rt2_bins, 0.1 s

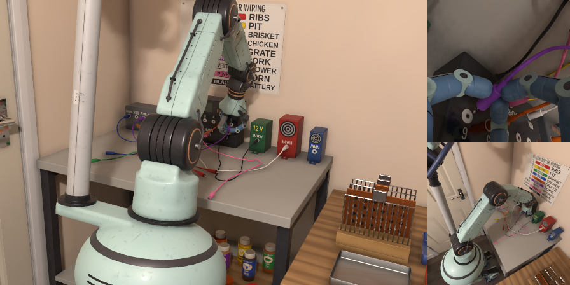R 580 123 74, 20 26 -94, -40 90 16, 8, tips 0 -16 131, 9 5 130, -8 5 130. Base. Camera -882 -491 529, 87 39 -30, 42 -90 4

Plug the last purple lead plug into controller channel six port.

0 130 128 129 128 128 128 255 128 128 128 128 128 128 128 128 128 128 128 128
